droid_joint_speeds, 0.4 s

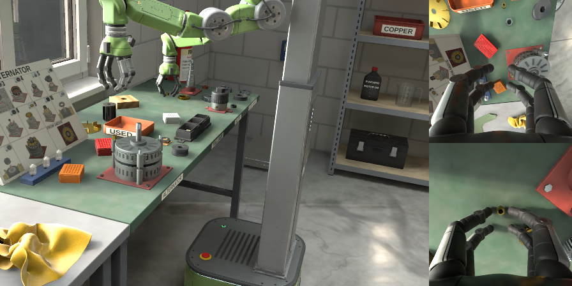R joints 20 15 36 25 153 90 -80, 536 -363 15, 0 0 -100, -83 -56 0, 26, tips 19 -21 147, 18 21 147, -18 21 146, -18 -21 146. L joints 34 -33 96 44 52 -137 8, 393 411 241, 0 0 -100, -99 17 0, 23, tips 18 20 147, 18 -20 147, -18 -19 147, -18 19 147. Torso joints 773. Base. Camera -297 1672 614, 26 -90 -36, -95 -30 8

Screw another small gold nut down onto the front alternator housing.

[0.00, 0.00, 0.00, 0.00, 0.00, 0.00, 0.00, 0.91, 0.000, 0.017, 0.000, 0.000, -0.016, 0.000, 0.000, -0.017, 0.000, 0.000, 0.013, 0.000, 0.00, 0.00, 0.00, 0.00, 0.00, 0.00, 0.00, 0.81, 0.000, 0.000, 0.000, 0.000, 0.000, 0.000, 0.000, 0.000, 0.000, 0.000, 0.000, 0.000, 0.000, 0.000, 0.000, 0.000]
